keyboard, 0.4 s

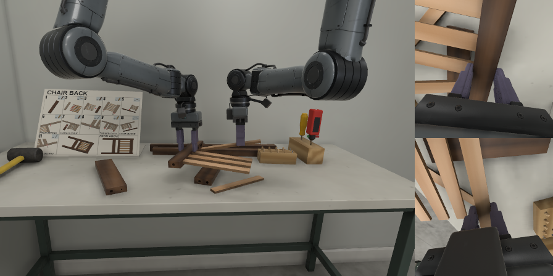R 124 219 823, 7 100 -3, 15 2 99, 25. L -58 244 809, 7 100 -2, -97 7 25, 39. Base. Camera 349, 1 25 97, 100 -4 0

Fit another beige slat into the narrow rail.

R> a1 f2 w1 x25 L> x39
